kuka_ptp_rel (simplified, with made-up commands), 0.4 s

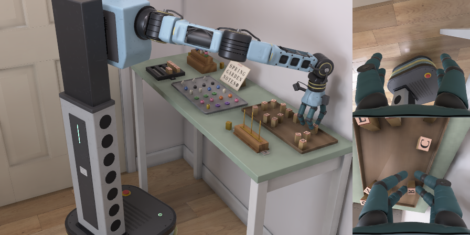R joints 68 82 -88 49 103 -75 -29, 355 -689 859, 0 3 -100, 99 -12 0, 11, tips 19 -14 131, 19 13 130, -19 16 131, -19 -16 131. L joints 15 48 -102 62 -155 14 44, 145 377 465, 0 0 -100, 87 -49 0, 112, tips 19 66 131, 19 -66 131, -19 -66 131, -19 66 131. Torso joints 696. Base. Camera -977 -1303 1626, 64 61 -47, 69 -73 -1

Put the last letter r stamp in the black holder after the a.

R: PTP_REL {A1 3.04, A2 2.28, A3 2.30, A4 2.90, A5 -3.36, A6 -4.19, A7 1.47}
R: GRIP(13.5)
